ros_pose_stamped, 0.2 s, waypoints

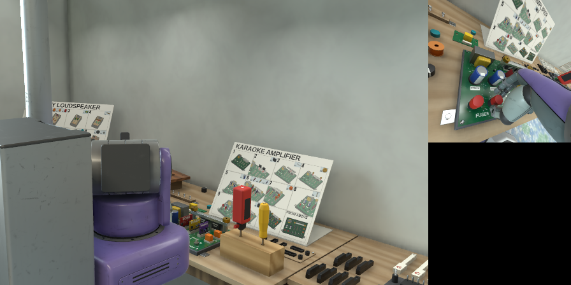R 483 415 53, -1 0 -100, 81 -58 -1, 26, tips 15 27 122, 24 67 123, 6 68 123, -8 29 67, -17 31 59. Base. Camera -525 -779 646, 72 67 -21, 68 -73 3
pose: {position: {x: 0.4828, y: 0.4148, z: 0.0529}, orientation: {x: -0.889, y: -0.458, z: 0.004, w: 0.003}}
gripper: {position: 0.0261}
thumb: {thumb_x: 0.0151, thumb_y: 0.0267, thumb_z: 0.1218}
index: {index_x: 0.0245, index_y: 0.0672, index_z: 0.1229}
middle: {middle_x: 0.0056, middle_y: 0.0684, middle_z: 0.1232}
ring: {ring_x: -0.0077, ring_y: 0.0288, ring_z: 0.0668}
little: {little_x: -0.0170, little_y: 0.0306, little_z: 0.0585}
base: {forward: 0.0000, left: 0.0000, turn_left: 0.000}

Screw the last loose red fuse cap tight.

pose: {position: {x: 0.4823, y: 0.4149, z: 0.0531}, orientation: {x: -0.740, y: -0.673, z: 0.001, w: 0.003}}
gripper: {position: 0.0275}
thumb: {thumb_x: 0.0152, thumb_y: 0.0257, thumb_z: 0.1217}
index: {index_x: 0.0234, index_y: 0.0679, index_z: 0.1229}
middle: {middle_x: 0.0057, middle_y: 0.0686, middle_z: 0.1232}
ring: {ring_x: -0.0087, ring_y: 0.0298, ring_z: 0.0739}
little: {little_x: -0.0180, little_y: 0.0316, little_z: 0.0675}
base: {forward: 0.0000, left: -0.0002, turn_left: 0.000}
